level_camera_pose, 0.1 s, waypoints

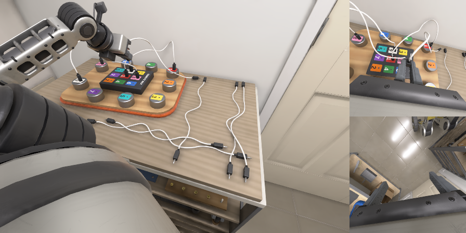R 479 133 -169, 0 100 0, -66 0 75, 110. L -170 235 558, 23 67 71, 95 0 -31, 12. Base. Head 49 44. Camera 424, 0 69 73, 100 0 0
R620533208500600500434500575110 L457559390523567571595500469012 B500500500 E500500

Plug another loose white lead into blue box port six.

L457570390524563574595500468000 E499500
